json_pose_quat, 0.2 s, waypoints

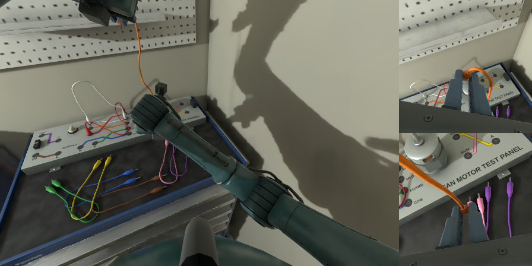R 529 119 1057, 64 9 -77, 14 -99 0, 11. L 542 168 1358, 84 15 -52, -3 -95 -32, 10. Base. Head 0 43. Camera 113 -1 1427, 73 0 -68, 0 -100 0
{"right": {"position": [0.529, 0.119, 1.057], "rotation": [0.026, -0.938, -0.065, -0.340], "gripper": 0.011}, "left": {"position": [0.542, 0.168, 1.358], "rotation": [0.133, -0.866, 0.090, -0.473], "gripper": 0.010}, "base": [0.000, 0.000, 0.000], "head": [-0.001, 0.752]}

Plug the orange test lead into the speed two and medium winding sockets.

{"right": {"position": [0.528, 0.119, 1.057], "rotation": [0.026, -0.937, -0.065, -0.342], "gripper": 0.000}, "left": {"position": [0.540, 0.169, 1.358], "rotation": [0.133, -0.866, 0.090, -0.474], "gripper": 0.000}, "base": [-0.013, 0.027, 0.102]}
